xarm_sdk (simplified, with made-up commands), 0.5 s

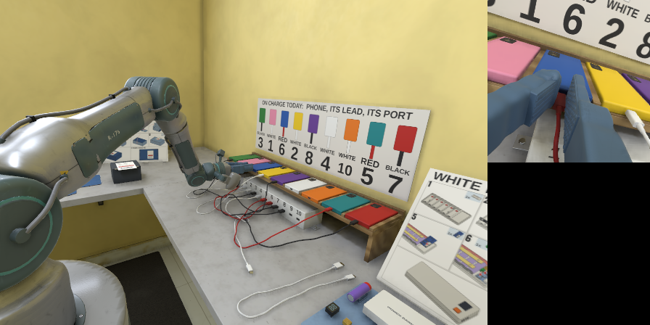R 518 668 115, 95 32 -2, 32 -95 2, 10. Base. Camera 275 -291 426, 21 94 -28, 98 -21 4
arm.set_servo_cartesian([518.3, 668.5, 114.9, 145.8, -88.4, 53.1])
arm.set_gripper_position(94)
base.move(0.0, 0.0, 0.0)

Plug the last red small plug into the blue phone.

arm.set_servo_cartesian([522.2, 668.4, 114.7, 157.7, -88.7, 41.3])
arm.set_gripper_position(239)
base.move(0.1, 0.1, 0.0)
